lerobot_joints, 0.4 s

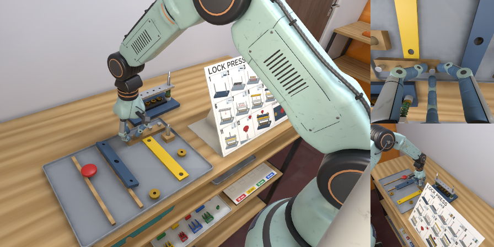R joints -16 44 89 -2 42 -47, 535 154 43, 0 0 -100, 44 90 0, 24, tips 0 -20 146, 17 10 147, -17 10 147. Torso joints 309. Base. Camera -29 428 612, 57 -52 -64, -61 -79 9
{"j1.pos": -15.6, "j2.pos": 43.9, "j3.pos": 88.6, "j4.pos": -1.7, "j5.pos": 42.4, "j6.pos": -47.2, "grip.pos": 17, "thumb_x.pos": 0.0, "thumb_y.pos": -19.9, "thumb_z.pos": 146.4, "index_x.pos": 17.2, "index_y.pos": 10.2, "index_z.pos": 146.7, "middle_x.pos": -17.0, "middle_y.pos": 9.9, "middle_z.pos": 146.9, "t1.pos": 309.2, "forward.pos": 0.0, "left.pos": 0.0, "turn_left.pos": 0.0}

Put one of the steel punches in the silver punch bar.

{"j1.pos": -15.6, "j2.pos": 44.5, "j3.pos": 88.6, "j4.pos": -1.7, "j5.pos": 41.7, "j6.pos": -47.1, "grip.pos": 15, "thumb_x.pos": 0.0, "thumb_y.pos": -17.4, "thumb_z.pos": 146.4, "index_x.pos": 15.4, "index_y.pos": 8.8, "index_z.pos": 146.8, "middle_x.pos": -14.6, "middle_y.pos": 8.6, "middle_z.pos": 147.0, "t1.pos": 309.2, "forward.pos": -0.1, "left.pos": 0.0, "turn_left.pos": 0.0}
